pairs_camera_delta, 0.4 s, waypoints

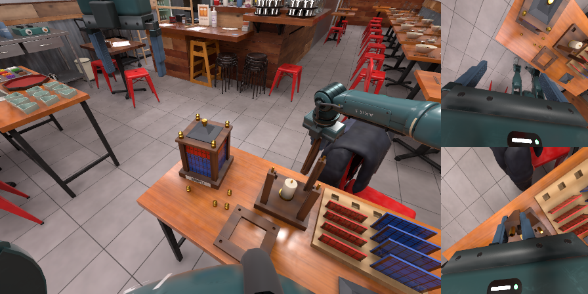R 346 -10 646, 25 59 77, 57 55 -61, 24. L -183 -168 388, 0 75 66, 99 11 -13, 110. Base. Camera 642, 0 -75 -66

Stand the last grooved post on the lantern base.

R: position x=-88 y=-1 z=+14 rotation rx=+0.0 ry=-14.9 rz=-13.3 grip=-22 | L: position x=+0 y=+0 z=+0 | base forward=+0 left=+0 turn_left=+0.0
